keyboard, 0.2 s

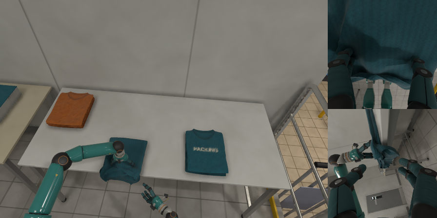R -69 1314 504, -69 11 71, -2 98 -18, 74, tips 0 -46 146, 12 45 146, -12 45 147. L -223 1305 668, 1 100 5, 100 0 -10, 126, tips 0 75 146, 12 -74 147, -12 -74 147. Base. Camera 1332, 3 74 67, 100 -4 0

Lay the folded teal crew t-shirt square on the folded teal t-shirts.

L> s4 middle 0 -1 0
